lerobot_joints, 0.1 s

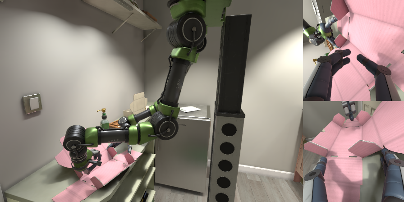R joints -21 19 47 66 -97 -9, 450 149 31, 7 89 -45, 99 -10 -4, 126, tips 0 -75 145, 12 74 147, -12 74 147. L joints 34 7 87 16 -94 -122, 469 323 78, 11 -80 -59, 10 59 -80, 14, tips 0 16 145, 12 -15 147, -12 -15 146. Torso joints 756. Base. Camera -12 924 540, 31 -92 -23, -95 -31 0
{"right_j1.pos": -21.1, "right_j2.pos": 18.7, "right_j3.pos": 47.0, "right_j4.pos": 65.8, "right_j5.pos": -97.0, "right_j6.pos": -9.2, "right_grip.pos": 100, "right_thumb_x.pos": 0.0, "right_thumb_y.pos": -75.4, "right_thumb_z.pos": 145.4, "right_index_x.pos": 11.5, "right_index_y.pos": 74.2, "right_index_z.pos": 146.6, "right_middle_x.pos": -11.5, "right_middle_y.pos": 74.5, "right_middle_z.pos": 146.6, "left_j1.pos": 33.8, "left_j2.pos": 7.2, "left_j3.pos": 86.8, "left_j4.pos": 16.0, "left_j5.pos": -94.2, "left_j6.pos": -122.3, "left_grip.pos": 11, "left_thumb_x.pos": 0.0, "left_thumb_y.pos": 16.5, "left_thumb_z.pos": 145.3, "left_index_x.pos": 11.5, "left_index_y.pos": -15.2, "left_index_z.pos": 146.9, "left_middle_x.pos": -11.5, "left_middle_y.pos": -14.9, "left_middle_z.pos": 146.5, "t1.pos": 756.0, "forward.pos": 0.0, "left.pos": 0.0, "turn_left.pos": 0.0}

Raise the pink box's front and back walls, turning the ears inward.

{"right_j1.pos": -21.0, "right_j2.pos": 20.1, "right_j3.pos": 44.9, "right_j4.pos": 65.3, "right_j5.pos": -97.8, "right_j6.pos": -9.7, "right_grip.pos": 90, "right_thumb_x.pos": 0.0, "right_thumb_y.pos": -63.4, "right_thumb_z.pos": 145.4, "right_index_x.pos": 11.5, "right_index_y.pos": 62.2, "right_index_z.pos": 146.6, "right_middle_x.pos": -11.5, "right_middle_y.pos": 62.5, "right_middle_z.pos": 146.6, "left_j1.pos": 33.8, "left_j2.pos": 7.2, "left_j3.pos": 86.7, "left_j4.pos": 16.0, "left_j5.pos": -94.2, "left_j6.pos": -122.3, "left_grip.pos": 12, "left_thumb_x.pos": 0.0, "left_thumb_y.pos": 16.2, "left_thumb_z.pos": 145.2, "left_index_x.pos": 11.5, "left_index_y.pos": -15.3, "left_index_z.pos": 146.8, "left_middle_x.pos": -11.5, "left_middle_y.pos": -15.3, "left_middle_z.pos": 146.6, "t1.pos": 756.0, "forward.pos": 0.0, "left.pos": 0.0, "turn_left.pos": 0.0}
